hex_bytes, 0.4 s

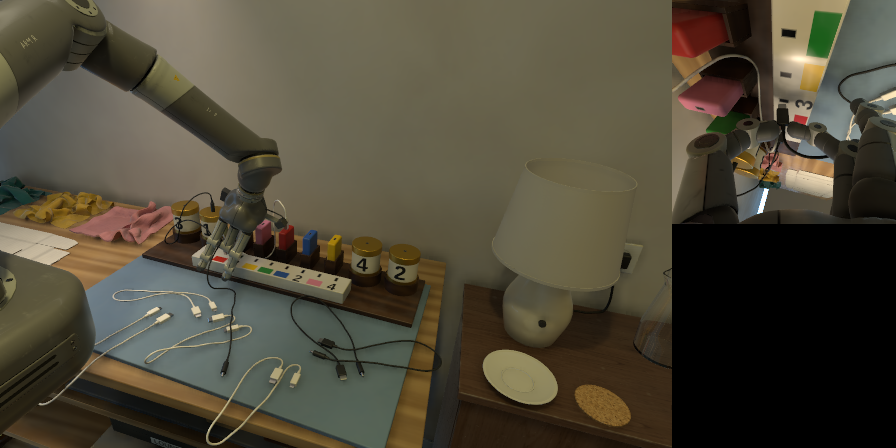R -234 524 919, -30 91 30, -33 20 -92, 9, tips 0 -18 158, 30 95 176, 0 14 162, -30 108 171. Base. Camera 627, 2 45 89, 100 -4 0

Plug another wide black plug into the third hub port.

84580383280278D801FFF800800800800800800800800800800800800800800800
